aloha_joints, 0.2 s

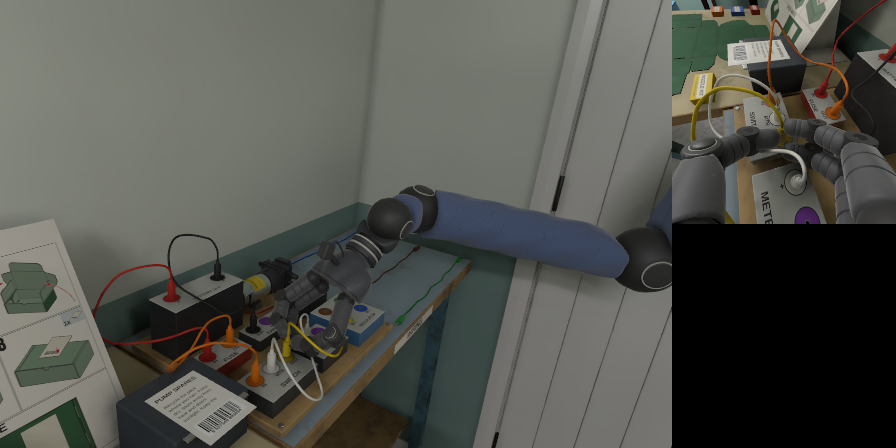R joints 18 7 -4 84 -58 -43 108, 880 -45 887, 49 56 -66, 75 -66 0, 1, tips 0 -16 160, 15 8 160, -15 8 158. Torso joints 932. Base. Camera 742 553 1304, 12 -94 -33, -98 -16 8
[0.315, 0.114, -0.075, 1.465, -1.014, -0.745, 1.884, 0.01, 0.000, -0.016, 0.160, 0.015, 0.008, 0.160, -0.015, 0.008, 0.158, 0.932, 0.000, 0.000, 0.000]

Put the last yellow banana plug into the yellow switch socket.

[0.383, 0.116, -0.111, 1.435, -1.123, -0.895, 2.007, 0.00, 0.000, -0.009, 0.156, 0.015, 0.003, 0.158, -0.015, 0.009, 0.158, 0.932, 0.000, 0.000, 0.000]
